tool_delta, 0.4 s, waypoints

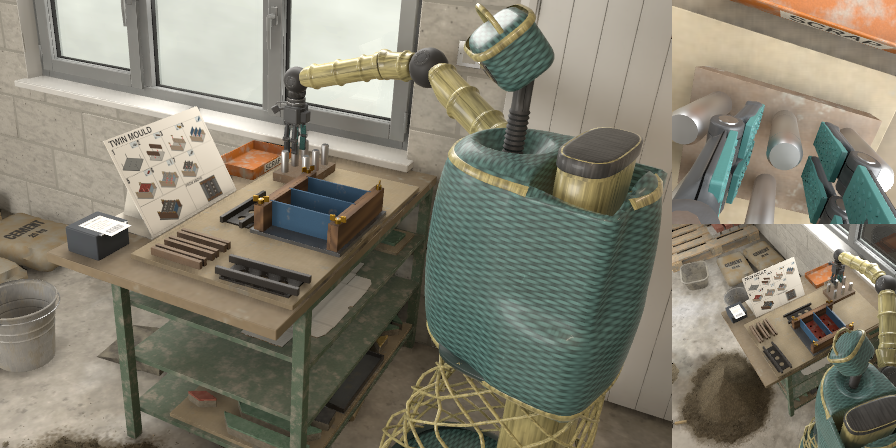R -102 793 2253, 0 100 0, 45 0 89, 44. Base. Camera 1654, 2 43 90, 100 -5 0

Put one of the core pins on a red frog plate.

R499500517500500500500 B500500500
